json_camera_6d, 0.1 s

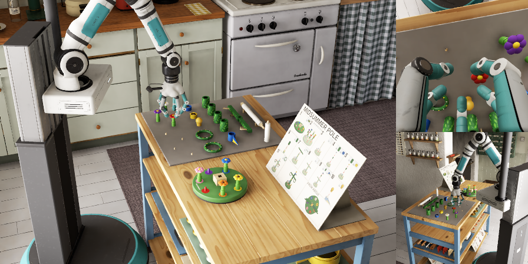R -111 -90 2491, 1 87 50, 70 -36 62, 53, tips 0 -35 146, 33 -11 146, 20 28 146, -20 28 146, -33 -11 146. Base. Camera 2073, -1 -86 -50
{"arm": {"position": [-0.111, -0.090, 2.491], "rotation": [-0.719, -0.340, 0.606, 0.695, -0.362, 0.621], "gripper": 0.053, "thumb": [0.000, -0.035, 0.146], "index": [0.033, -0.011, 0.146], "middle": [0.020, 0.028, 0.146], "ring": [-0.020, 0.028, 0.146], "little": [-0.033, -0.011, 0.146]}, "base": [0.000, 0.000, 0.000]}

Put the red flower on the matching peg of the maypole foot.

{"arm": {"position": [-0.128, -0.102, 2.515], "rotation": [-0.712, -0.351, 0.608, 0.702, -0.361, 0.614], "gripper": 0.053, "thumb": [0.000, -0.034, 0.146], "index": [0.033, -0.011, 0.146], "middle": [0.020, 0.028, 0.146], "ring": [-0.021, 0.028, 0.146], "little": [-0.033, -0.011, 0.146]}, "base": [0.000, 0.000, 0.000]}
